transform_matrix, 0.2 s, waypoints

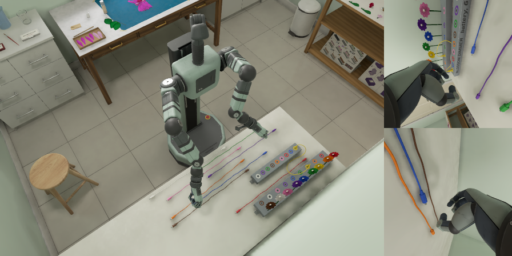R 613 -456 56, 0 -64 -77, 100 0 1, 12, tips 15 22 90, 14 57 91, 5 37 63, -9 33 55. L 527 139 127, 0 66 -75, -100 0 1, 12, tips 14 -22 90, 14 -57 91, 5 -36 62, -8 -34 56. Base. Camera 957 -650 1570, -43 27 -86, 57 82 -3
right matrix: 0.009 1.000 0.003 0.613 0.766 -0.005 -0.643 -0.456 -0.643 0.008 -0.766 0.056; gripper: 0.012; thumb: 0.015 0.022 0.090; index: 0.014 0.057 0.091; middle: 0.005 0.037 0.063; ring: -0.009 0.033 0.055
left matrix: -0.002 -1.000 -0.005 0.527 -0.755 -0.001 0.656 0.139 -0.656 0.005 -0.755 0.127; gripper: 0.012; thumb: 0.014 -0.022 0.090; index: 0.014 -0.057 0.091; middle: 0.005 -0.036 0.062; ring: -0.008 -0.034 0.056
base: 0.000 0.000 0.000

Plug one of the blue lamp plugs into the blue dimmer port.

right matrix: 0.014 1.000 0.005 0.615 0.768 -0.007 -0.641 -0.454 -0.641 0.013 -0.768 0.055; gripper: 0.013; index: 0.014 0.056 0.091; ring: -0.009 0.034 0.055
left matrix: -0.004 -1.000 -0.007 0.530 -0.757 -0.002 0.654 0.142 -0.654 0.008 -0.757 0.124; ring: -0.008 -0.034 0.055
base: 0.001 0.002 0.000
